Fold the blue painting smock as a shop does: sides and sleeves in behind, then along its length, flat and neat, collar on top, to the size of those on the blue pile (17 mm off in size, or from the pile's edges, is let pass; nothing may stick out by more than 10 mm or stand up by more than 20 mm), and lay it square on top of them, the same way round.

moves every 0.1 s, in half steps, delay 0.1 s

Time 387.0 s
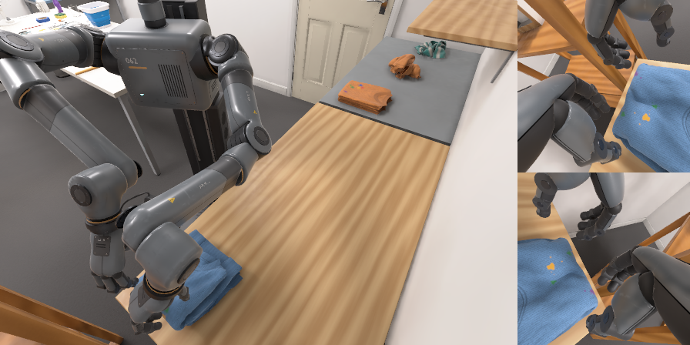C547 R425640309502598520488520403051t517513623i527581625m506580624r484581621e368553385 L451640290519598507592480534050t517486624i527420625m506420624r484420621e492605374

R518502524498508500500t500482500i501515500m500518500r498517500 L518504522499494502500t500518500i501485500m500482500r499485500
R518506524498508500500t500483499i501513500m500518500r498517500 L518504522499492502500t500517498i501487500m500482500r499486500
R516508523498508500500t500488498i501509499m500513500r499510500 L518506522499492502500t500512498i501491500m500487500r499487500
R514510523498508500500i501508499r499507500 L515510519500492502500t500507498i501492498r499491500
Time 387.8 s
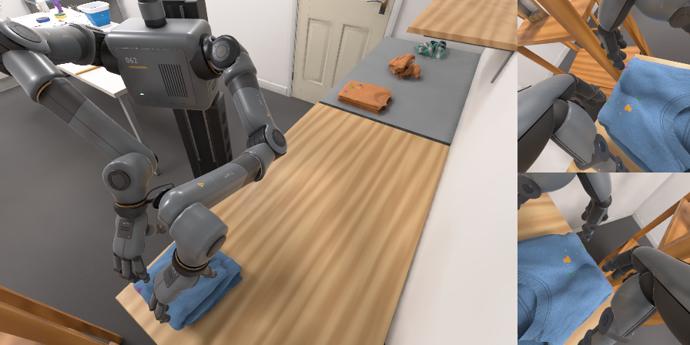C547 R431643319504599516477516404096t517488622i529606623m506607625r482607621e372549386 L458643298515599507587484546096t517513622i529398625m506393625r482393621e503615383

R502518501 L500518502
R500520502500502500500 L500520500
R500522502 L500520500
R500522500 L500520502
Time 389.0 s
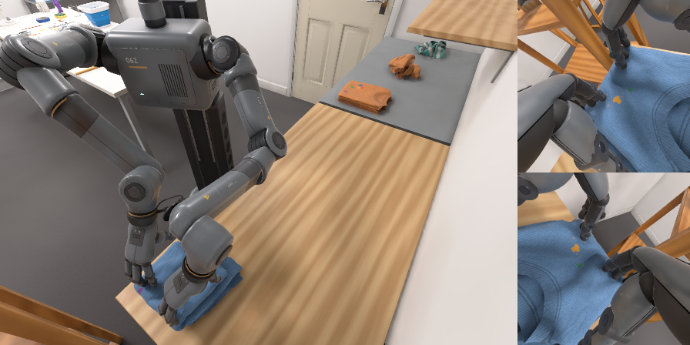C547 R432655319504599515474516405096t517487621i529606623m506607625r482607621e375556384 L458655299514599508586484548096t517513622i529398625m506393625r482393621e503619386

L500502502
hold
hold
hold
hold
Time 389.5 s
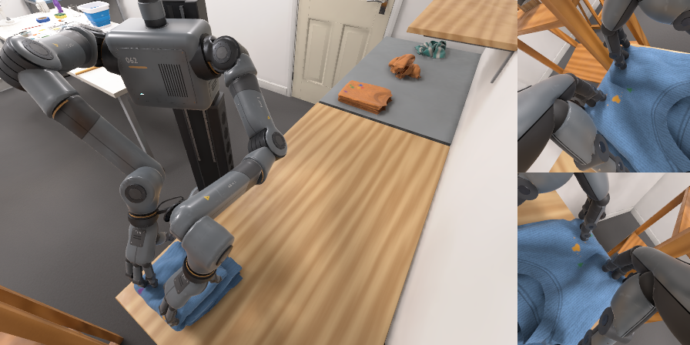C547 R432655319504599515474516405096t517487621i529606623m506607625r482607621e375556384 L458655299514599508586484548096t517513622i529398625m506393625r482393621e503619387

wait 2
R503500503 L501500504
R503500505 L503500505
R506502507e507494502 L506502507
R506502509 L506502509
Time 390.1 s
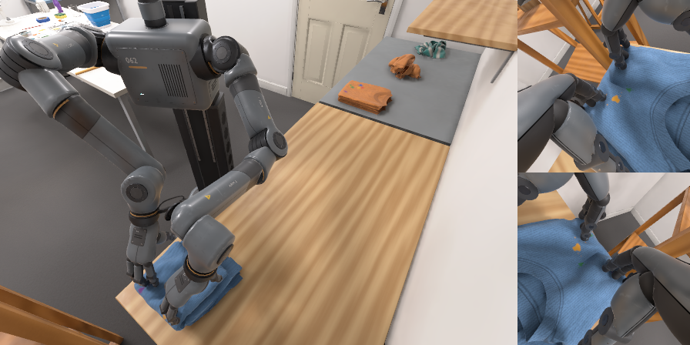C547 R433656320504599515474516405096t517487621i529606623m506607625r482607621e376555384 L459656300514599508586484548096t517513622i529397625m506393625r482393621e504620387

R507502511 L506502509
R506500509 L506500509
R506500507 L506500507500500500500
R505502505e493510498 L505502505m500500499
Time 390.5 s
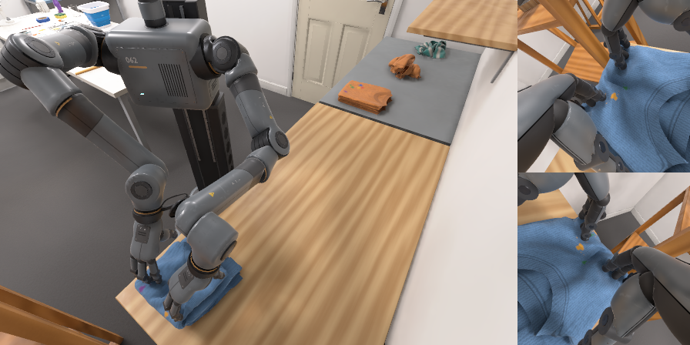C547 R434656322504599515474516405096t517487621i529606623m506607625r482607621e377555384 L460656302514599508586484548096t517513622i529397625m506393625r482393621e505620389

R503500503 L503500503
R500500502
L500500500
Lm500500501
hold
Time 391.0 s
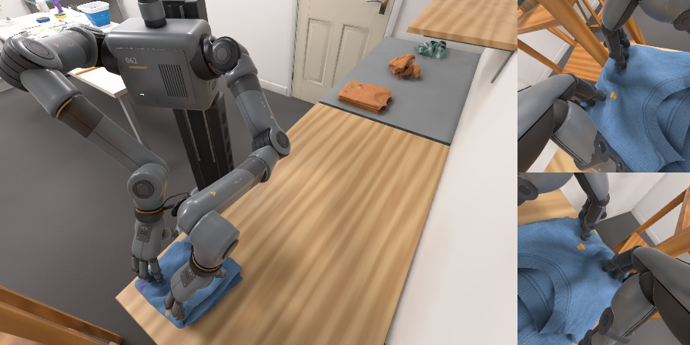C547 R434656323504599515474516405096t517487621i529606623m506607625r482607621e376556384 L461656302514599508586484548096t517513622i529397625m506392624r482393621e506621389

Lm500501501
hold
hold
hold
Lm500501500
hold
hold
Lm500501500
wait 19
Lm500500501
hold
hold
hold
hold
Lm500501499
hold
hold
hold
hold
hold
hold
hold
hold
hold
Rm500500499
hold
hold
hold
Rm500500501
Lm500500501
hold
hold
hold
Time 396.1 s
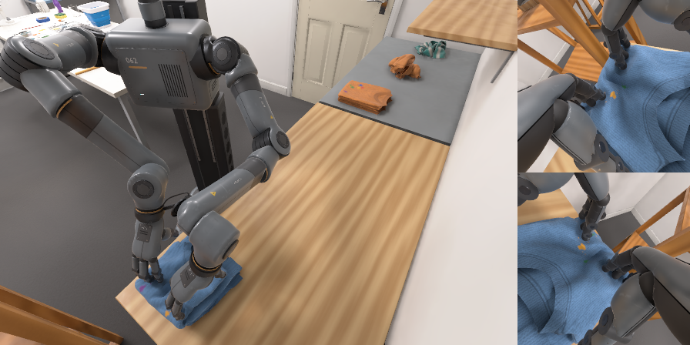C547 R434656323504599515474516405096t517487621i529606623m506607624r482607621e376556384 L461656302514599508586484548096t517513622i529395624m506393624r482393621e506621389

Rm500499500
hold
hold
hold
hold
Lm500501499
hold
hold
hold
hold
hold
hold
hold
Lm500501501
hold
hold
hold
hold
hold
hold
hold
hold
hold
hold
Rm500499501 Lm500500499
Lm500500499
Lm500499500
Lm500500501
hold
hold
Lm500501500
Rm500500499
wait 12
Rm500500501
hold
hold
hold
hold
Rm500499499
Lm500501499
hold
hold
hold
hold
Lm500500501
hold
hold
hold
hold
hold
R503500505 L505500505
R509500512 L509500512
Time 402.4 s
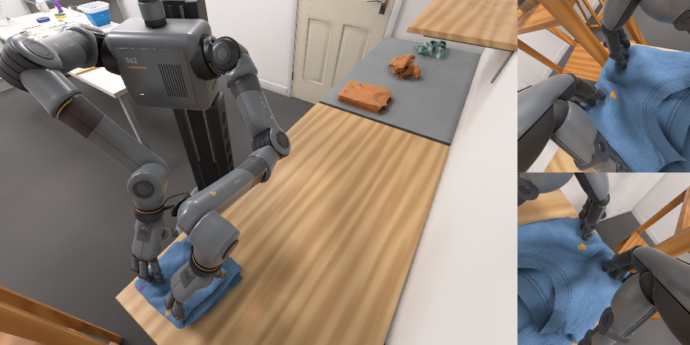C547 R434656323504599515474516405096t517487621i529606623m506607624r482607621e376556384 L461656302514599508587484548096t517513622i529395624m506393624r482393621e507621390

R512500516 L512500516
R512500518 L514500517
R513500520 L516500517
R513500520 L517502519m500501501
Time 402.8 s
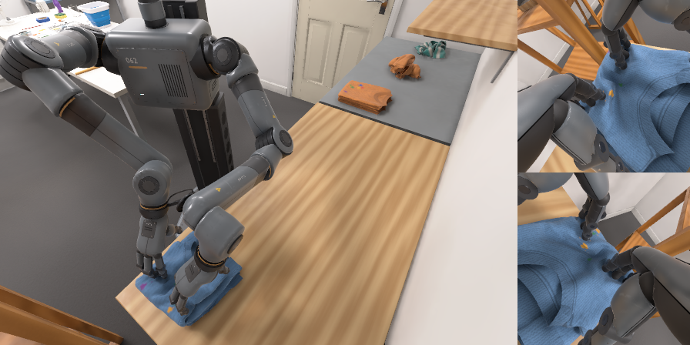C547 R437656326504599515474516405096t517487621i529606623m506607624r482607621e377555384 L463656305514599507587484548096t517513622i529395624m506393624r482393621e509622392

R513500521m500500501 L517502519
R514502523 L519502520
R516502523 L521502520m500502500
R516502523e511494503 L521504520
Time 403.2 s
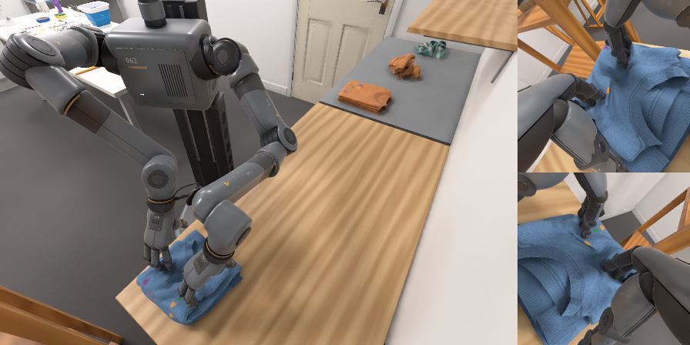C547 R440656331504599515474516405096t517487621i529606623m506607625r482607621e378555385 L467656309514599507587485548096t517513622i529395624m506392625r482393621e513623396

R514504523e511494503 L519504520m500502500
R514506523e509498502 L519504520
R516504523e509498502 L519506520
R513504521m500499499e509498502 L519504518m500502500
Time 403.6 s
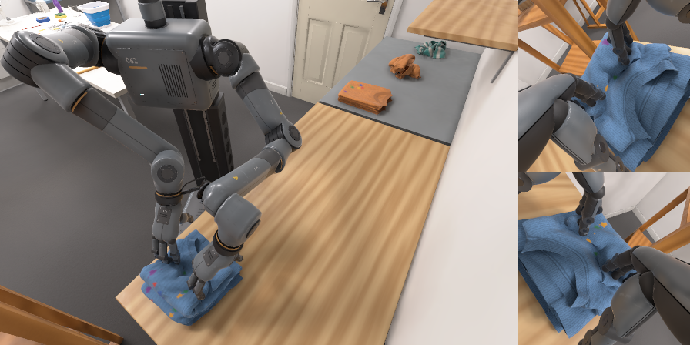C547 R443657336504599515474516405096t517487621i529606623m506607625r482607621e381554385 L472657314514599507587485548096t517513622i529395624m506393625r482393621e517625402

R513502520 L516504517
R512502518 L514504517
R510502516 L513504513
R510504514 L513504511
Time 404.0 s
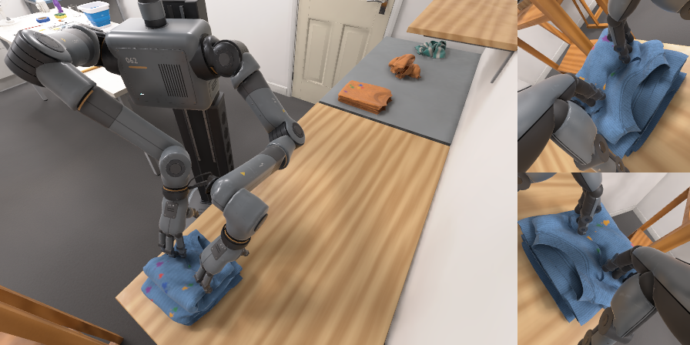C547 R446658340504599515474516405096t517487621i529606623m506607624r482607621e382554386 L475658318514599507587485548096t517513622i529395624m506393624r482393621e520625405

R506506509m500499501 L508506508
R503508505 L503508505
R501508504r500499499 L503510503m500503501
R501508504 L503510503
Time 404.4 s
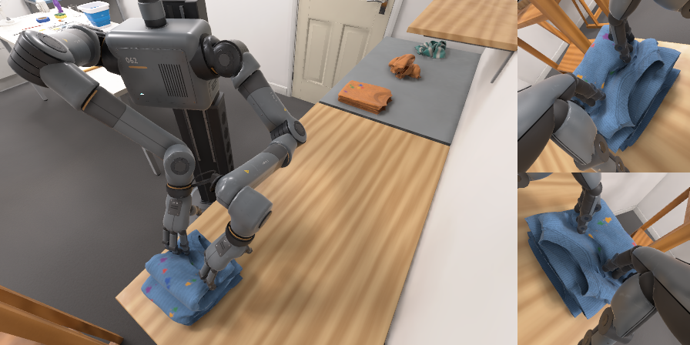C547 R447659342504599515474515405096t517487621i529606623m506608624r482608621e383554386 L477659319514599507587485548096t517513622i529395624m506392624r482393621e521626407

Lm500504501
R502506501
Rr500499501 Lm500505501
Rm500498501
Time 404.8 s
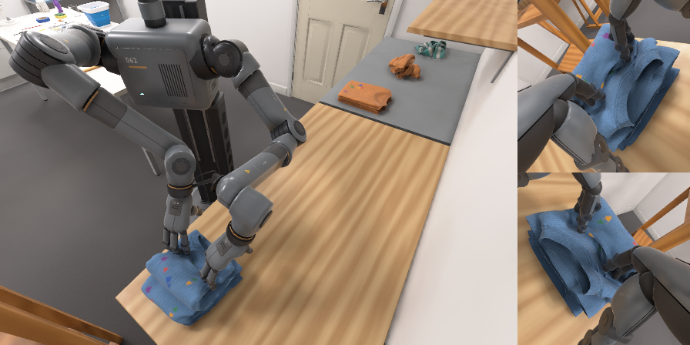C547 R447660342504599514474515405096t517487621i529606623m506608624r482607620e383555386 L477659319513599506587485548096t517513622i529395624m506391624r482393621e521626407

Ri500499500 Lm500506501
hold
Ri500498501
Ri500496501
Ri499494502r500498501
Ri499494502 Lm500506502
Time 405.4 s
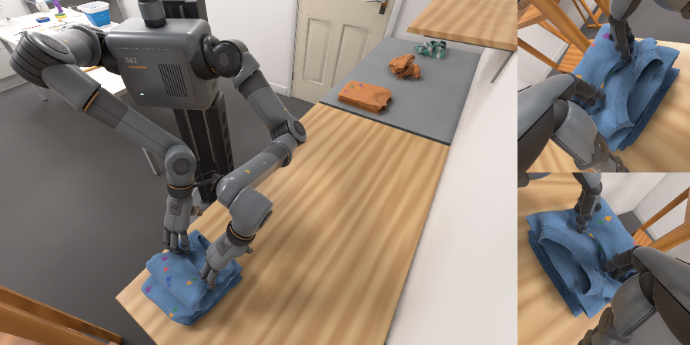C547 R447660342504599514474515405096t517487621i529604624m506608625r482607621e383555386 L477659319513599506587485548096t517513622i529395624m506392624r482393621e521626407

Ri499495501 Li500498499
Ri500495501m500497500
hold
R500504502i500497501
Rm500498501r500499500 Li500497499m500506501
Ri500497501
hold
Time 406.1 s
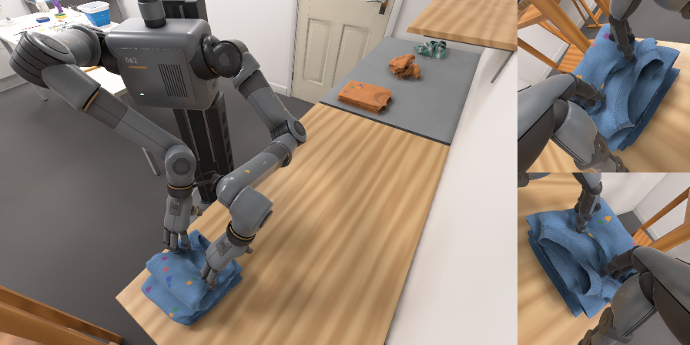C547 R447659342504599514474515405096t517487621i528598625m506607625r482607621e383555386 L477659319513599506587485548096t517513622i529396624m506393625r482393621e521626407

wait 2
Lm500506501
hold
Ri500499500 Li500498499
hold
Rm500499500
Ri500499500 Li500498499
hold
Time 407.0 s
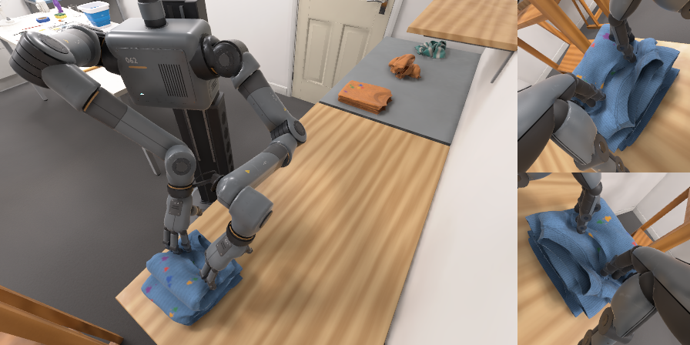C547 R447659342504599514474515405096t517487621i528597625m506607624r482607621e383555386 L477659319513599506587485548096t517513622i529397624m506393625r482393621e521626407

hold
Rr500500499
Rr500500499
Rr500499500
Ri500498501r500499501
hold
Ri500497501
Ri500498500
Rm500498501 Lm500505502
Ri500500499
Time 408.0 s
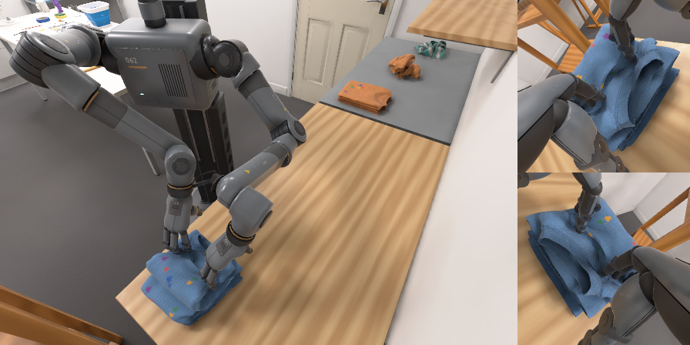C547 R447659342504599514474515405096t517487621i528597626m506607624r482607621e383555386 L477659319513599507587485548096t517513622i529397625m506393625r482393621e521626407

hold
Lm500505501
Ri500497501
Ri499495502
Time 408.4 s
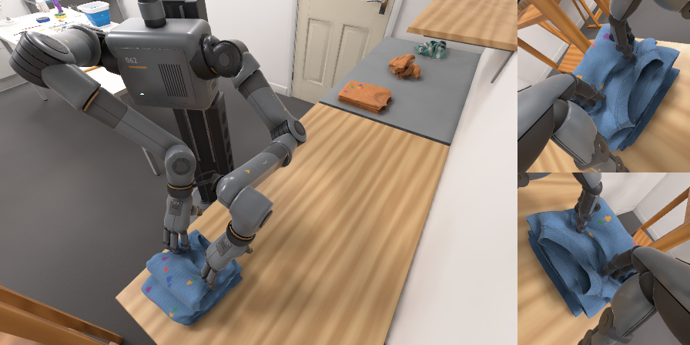C547 R447659342504599514474515405096t517487621i528598625m506607625r482607621e383555386 L477659319513599506587485548096t517513622i529397625m506393625r482393621e521626407

Rr500499501
Ri500497500
Ri500499500 Lm500505500
hold
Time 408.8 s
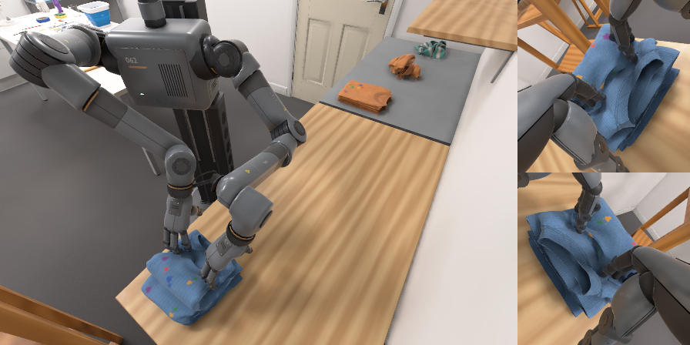C547 R447659342504599514474515405096t517487621i528595626m506607625r482607621e383555386 L477659319513599506587485548096t517513622i529397625m506393625r482393621e521626407

Rr500499500
Ri500499500
Rm500499500
Ri500501500 Li500495498
Ri500500501 Lm500504501
Ri500499500r500499500 Li501494498
Ri500499500m500498500
Ri500501499
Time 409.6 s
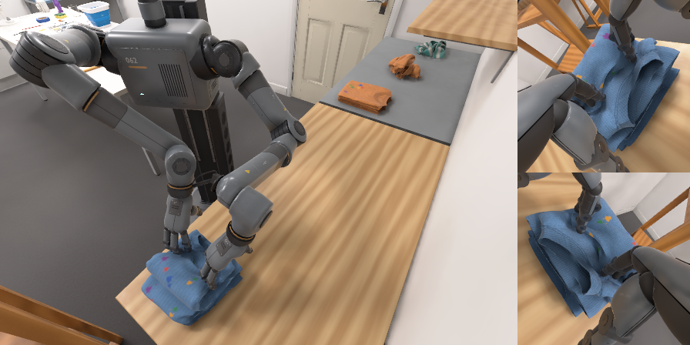C547 R447659342504599514474515405096t517487621i528596626m506607625r482607621e383555386 L477659319513599507587485548096t517513622i529396624m506393624r482393621e521626407

Lm500505502
Ri500501499
Ri500501500
Ri500499501
Ri500498501 Li500500499
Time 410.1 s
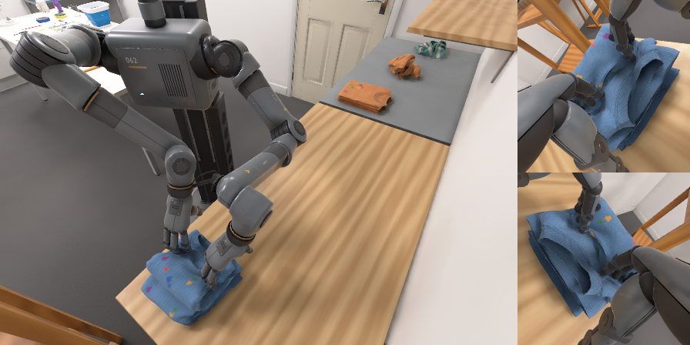C547 R447659342504599514474515405096t517487621i528598625m506607624r482607621e383555386 L477659319513599506587485548096t517513622i529392623m506392625r482393621e521626407

Rm500498501 Li500501500
Ri500499500
Ri500501500
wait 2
Ri500500499 Lm500506500
Ri500501499 Li500501500
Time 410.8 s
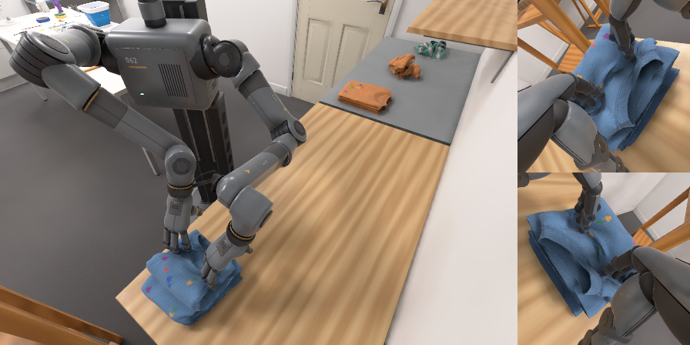C547 R447659342504599514474515405096t517487621i528598626m506607625r482607621e383555386 L477659319513599506587485548096t517513622i529393623m506393625r482393621e521626407

Ri500502499
Ri500501500
hold
Ri500499500 Li500502501
Li500504501m500504501
Ri500499500 Li499506502m500504502
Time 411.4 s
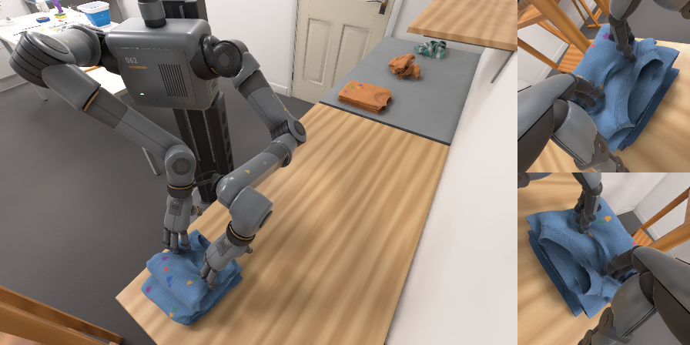C547 R447659342504599514474515405096t517487621i528598625m506607625r482607621e383555386 L477659319513599507587485548096t517513622i529396623m506394624r482393621e521626407

Ri500498501 Li499506502
Ri500497501 Li500500501
Li500495499m500504501
hold
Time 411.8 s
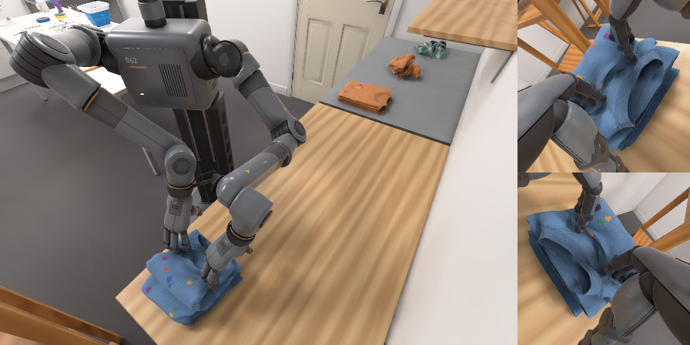C547 R447659342504599514474515405096t517487621i528597626m506607625r482607621e383555386 L477659319513599507587485548096t517513622i529396624m506393625r482393621e521626407

Li500496499
Li500497499
Li500497499
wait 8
Lm500504500
hold
hold
hold
Lm500504501
Rr500500501
Ri500498500r500500501
Rr500499500
Lm500504502
Ri500497501
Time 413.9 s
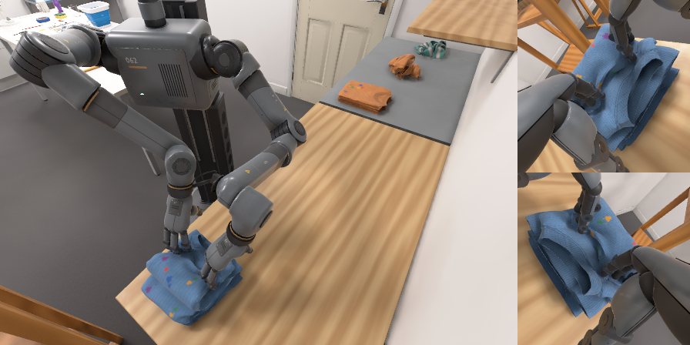C547 R447659342504599514474515405096t517487621i528596625m506607625r482607621e383555386 L477659319513599507587485548096t517513622i529394623m506393624r482393621e521626407

hold
hold
hold
Ri500499500
hold
hold
Ri500499500
hold
hold
Lm500504500
Rm500499500
hold
Lm500504501
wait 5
Ri500498501
Li500499500
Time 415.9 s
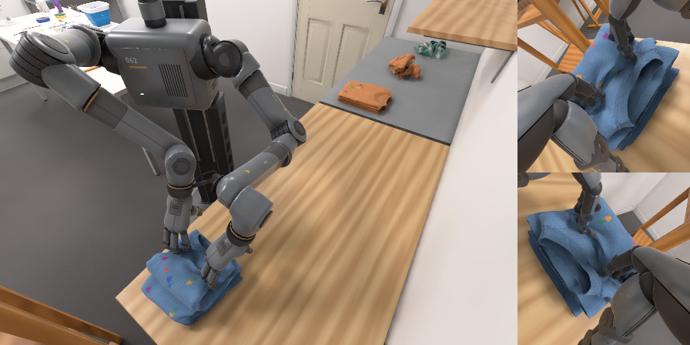C547 R447659342504599514474515405096t517487621i528596626m506607624r482607621e383555386 L477659319513599507587485548096t517513622i529394623m506393624r482393621e521626407

hold
Ri500499500 Lm500505502
Rm500499501
Ri500501499 Li500500499
Rm500498501 Li500500499
Ri500501500 Li500499500m500504501
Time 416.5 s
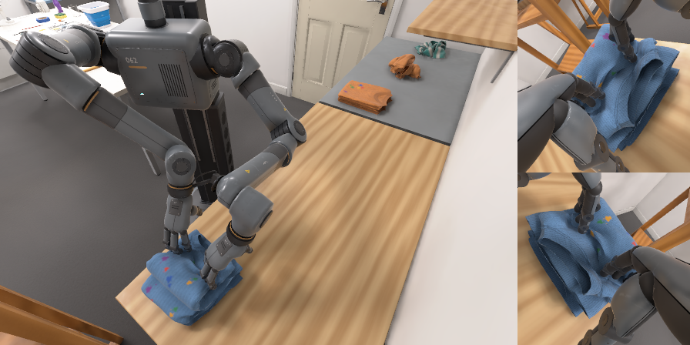C547 R447659342504599514474515405096t517487621i528596626m506607625r482607621e383555386 L477659319513599507587485548096t517513622i529394623m506393625r482393621e521626407

Ri500499500 Li500499500
hold
Ri500499500
Ri500498501r500499501 Li500501500
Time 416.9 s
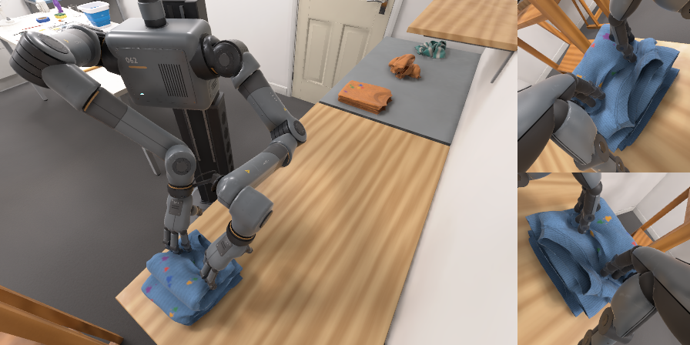C547 R447659342504599514474515405096t517487621i528597625m506607625r482607621e383555386 L477659319513599506587485548096t517513622i529394623m506393625r482393621e521626407

Ri500497501 Li500502500
R500504500i500498500 Li500503500m500504500
R500500498i500499500m500498500 L500504498i500503501
R497496495 L497498495i500500501
R494496493i500498501r500499500 L494498493i500499501m500503501
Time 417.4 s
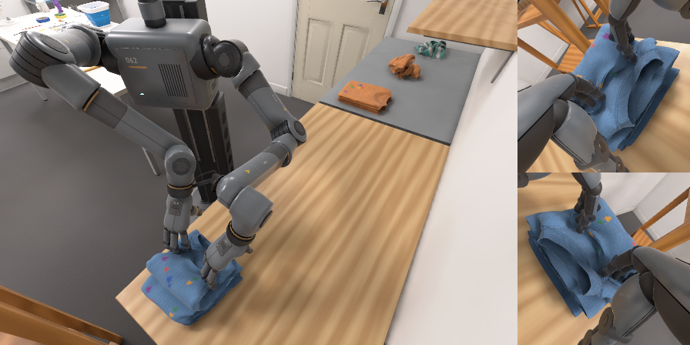C547 R447659342504599514474515405096t517487621i528596626m506607625r482607622e383554386 L477659319513599507587485548096t517513622i529397623m506394624r482393621e521626407

R494498493i500499500 L494500493i500497499
R494500491 L494500491i500497499
R491502490m500501500r500500499 L491500490i500497499m500500501
R488502486 L488502486i501495498m500499500
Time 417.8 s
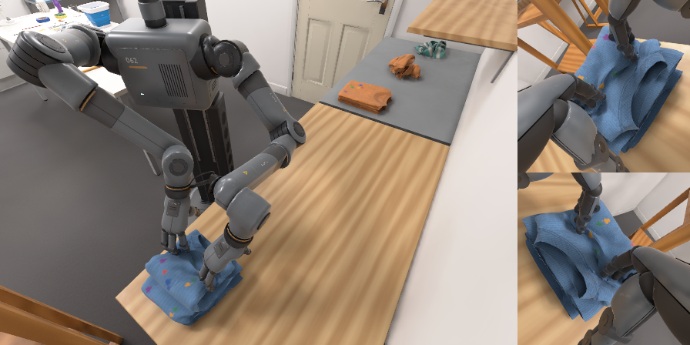C547 R446658341504599515474515405096t517487621i528595626m506605625r482606622e382554385 L476658318514599507587485548096t517513622i529397625m506396625r482393621e520625405

R490502486i500501500r500501499 L488502486
R490502486r500501500 L489502488i500499499m500498499
R491500488i501505499m500502499 L489502488
R491500488i501507499m500502500e496496501 L489500488m500497499
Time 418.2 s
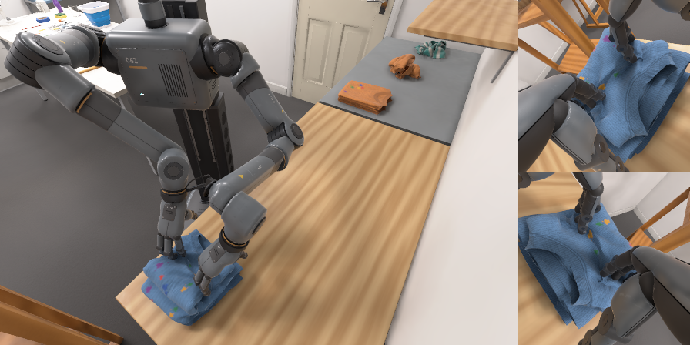C547 R444659338504599515474516405096t517487621i528596626m506606625r482606621e381555385 L473658315514599508587484548096t517513622i529396624m506396625r482393621e518625403

R491500488i501509498e500494502 L489500490i500495498
R493500489m500502500e498500500 L490502492m500497500
R496500491 L492500494i501494498
L497500495i501494498
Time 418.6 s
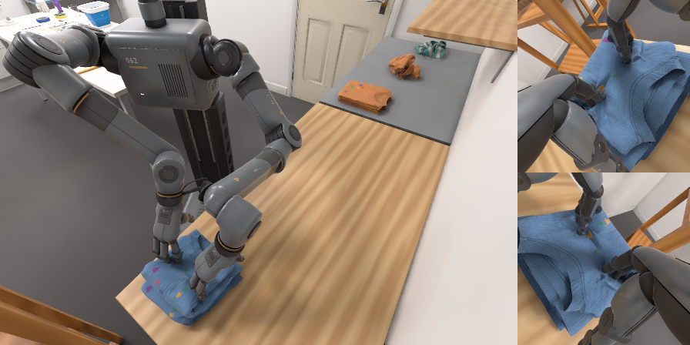C547 R442659335504599515474516405096t517487621i529604624m506607625r482607621e380555385 L471659313514599508586484548096t517513622i529396624m506393624r482393621e516625400

hold
L500500500i500497499
hold
hold
Li500501500
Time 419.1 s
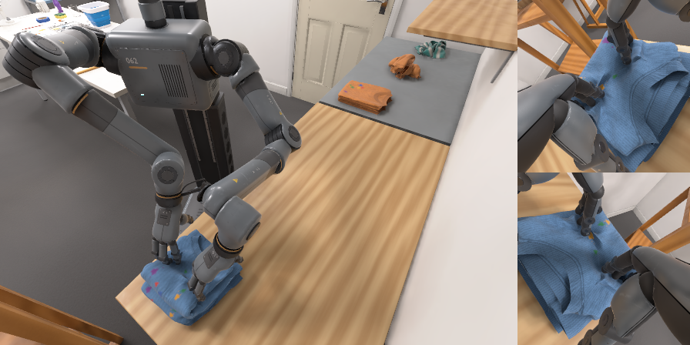C547 R442658335504599515474516405096t517487621i529604624m506607625r482607621e380555385 L471658313514599507587484548096t517513622i529391622m506392625r482393621e516625400

hold
Li500502501m500500499
Lm500501500
Li500502501
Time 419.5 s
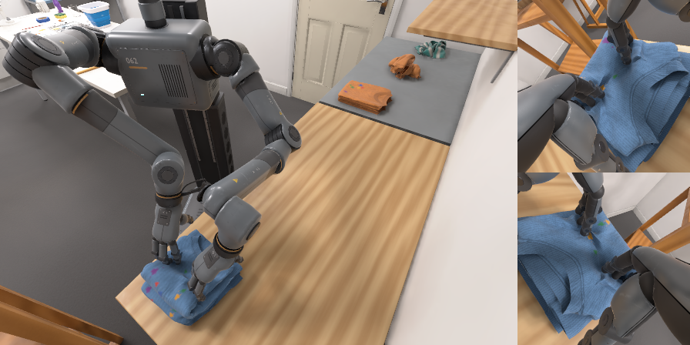C547 R442658335504599515474516405096t517487621i529604624m506607625r482607621e380555385 L471658312514599507587484548096t517513622i529392623m506393624r482393621e516625400

hold
hold
Rm500501499 Lm500499500
hold
hold
hold
hold
hold
hold
Rm500500501
hold
hold
Rm500501500
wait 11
Rm500502499
hold
Ri500502499
hold
Rm500501500
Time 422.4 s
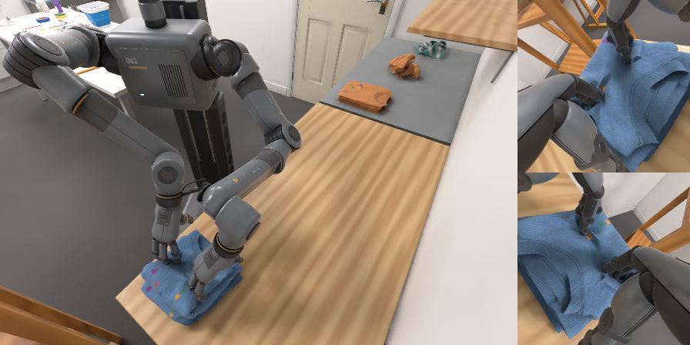C547 R442658335504599515474516405096t517487621i529602625m506608624r482607621e380555385 L471658312514599507587484548096t517513622i529394623m506393625r482393621e516625400

hold
hold
hold
hold
Rm500501500
Rm500500501
Rm500500501
Rm500501500
Rm500500499
hold
hold
Rm500501500
hold
Lm500501500
Lm500501500
Rm500501500 Lm500500499
Lm500499500
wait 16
Lm500501500
hold
hold
hold
hold
Lm500500501
Rm500501501
Lm500499500
hold
hold
Rm500500499
hold
hold
hold
hold
Rm500501500
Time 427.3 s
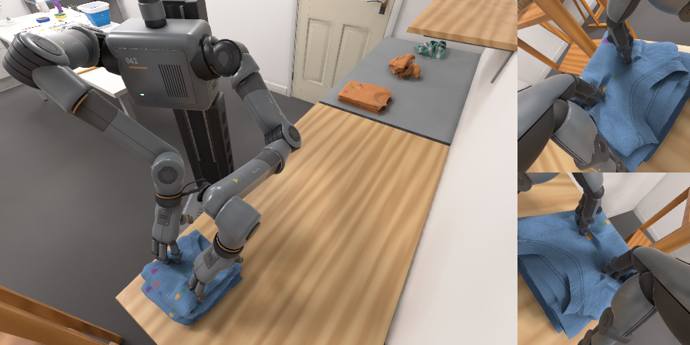C547 R442658335504599515474516405096t517487621i529603624m506607624r482607621e380555385 L471658312514599507586484548096t517513622i529394623m506393625r482393621e516625400

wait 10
Rm500501499
hold
hold
Rm500501500
Lm500500499
hold
hold
hold
Rm500500501
Lm500500501
hold
hold
hold
hold
hold
Rm500501499
hold
hold
hold
R497500497 L497500497
R497500495 L495500495
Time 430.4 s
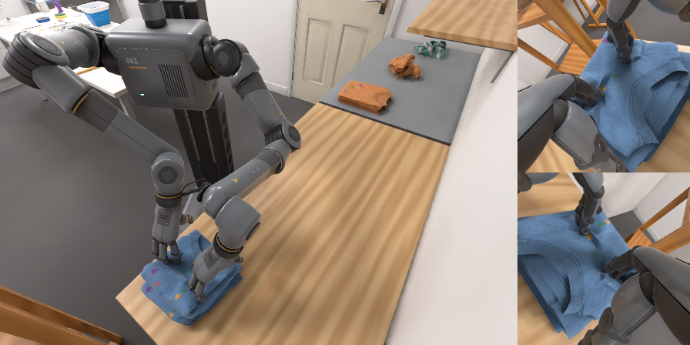C547 R442658335504599515474516405096t517487621i529604624m506607624r482607621e380555385 L471658312514599507586484548096t517513622i529394623m506393625r482393621e516625400

R494500493 L494500493
R492500492m500501500 L494500491m500499500
R491500490 L491500490
R491500490 L491500490
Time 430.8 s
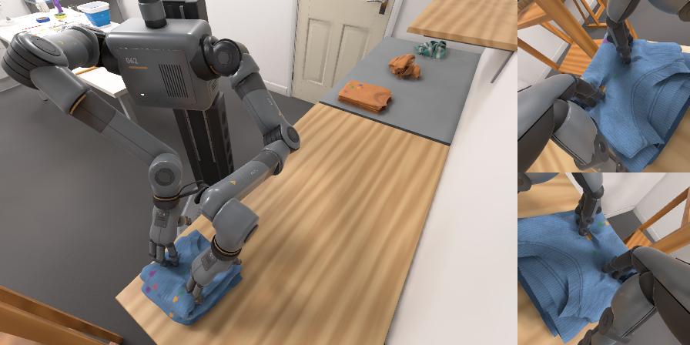C547 R441658333504599515474516405096t517487621i529604624m506607624r482607621e379555385 L470658311514599508586484548096t517513622i529394623m506393625r482393621e514624398

R492500492 L491498490
R492498492e486510495 L491500490
R492498492e482514494 L494500491
R494500493e485512495 L494498493
